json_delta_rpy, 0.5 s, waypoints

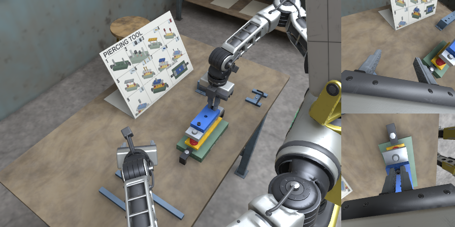R 380 -134 138, 1 0 -100, -100 5 -1, 12. L 489 170 159, 51 -64 -57, -78 -63 0, 76. Base. Camera 115 562 879, 37 -57 -73, -84 -54 0

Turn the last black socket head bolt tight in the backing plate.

{"right": {"position": {"x": 0.2, "y": 0.1, "z": 0.1}, "rotation": {"roll": 0.0, "pitch": 0.0, "yaw": 2.4}, "grip": 0.24}, "left": {"position": {"x": 0.2, "y": -0.2, "z": 0.2}}, "base": {"forward": 0.1, "left": 0.0, "turn_left": 0.0}}
